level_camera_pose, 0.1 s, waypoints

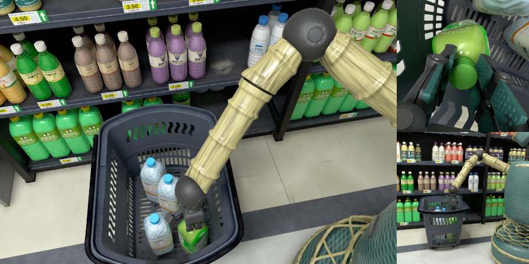R -18 1012 365, 1 100 0, -23 0 97, 27. Camera 1353, 0 81 58, 100 0 0
R496753341501600500477500597027

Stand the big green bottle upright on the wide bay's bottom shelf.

R495731341500600500477500597018
